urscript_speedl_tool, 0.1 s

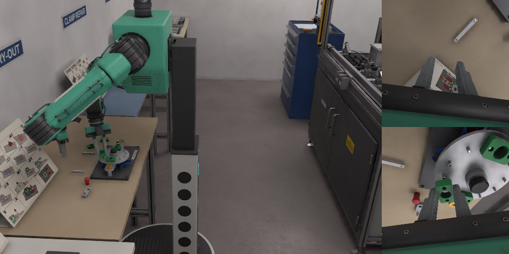R -408 908 1649, 15 94 -30, 90 0 44, 25. L -579 908 1627, 1 100 1, 48 0 -88, 35. Base. Camera 1009, 0 43 90, 100 -1 0

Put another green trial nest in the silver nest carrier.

speedl(in_tool([0.006, -0.004, 0.030, 0.00, 0.00, 0.00]), a=5) # right
rq_move(255) # right
speedl(in_tool([0.130, -0.143, 0.036, 0.03, 0.56, -0.15]), a=5) # left
rq_move(166) # left
set_base([0.000, 0.000, 0.00])
